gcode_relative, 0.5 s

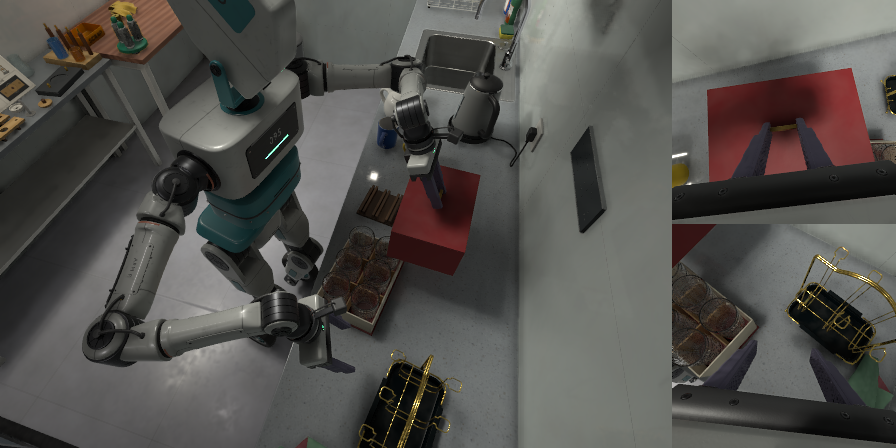R 501 -293 171, 37 26 -89, 56 -83 -1, 86. L 543 136 272, 42 6 -90, 14 -99 0, 41. Base. Camera 611 -519 1000, -29 50 -81, 87 48 -1

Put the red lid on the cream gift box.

T1 G91 G1 X23.4 Y-33.5 Z-8.4 A-0.5 B1.0 C-3.2 S86.5
T2 G91 G1 X-60.7 Y-99.5 Z8.3 A0.0 B-0.1 C-2.9 S31.4
